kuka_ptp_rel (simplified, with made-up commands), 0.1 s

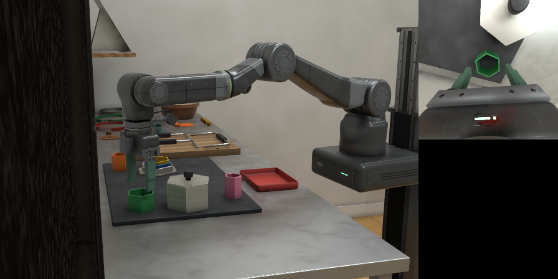R joints -14 80 10 0 90 0, 829 125 80, 0 0 -100, -25 97 0, 78. Torso joints 472. Camera 1124 1252 429, -38 -90 -21, -92 39 0

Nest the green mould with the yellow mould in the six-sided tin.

PTP_REL {A1 -0.01, A2 0.23, A3 0.32, A4 0.00, A5 -0.55, A6 0.01}
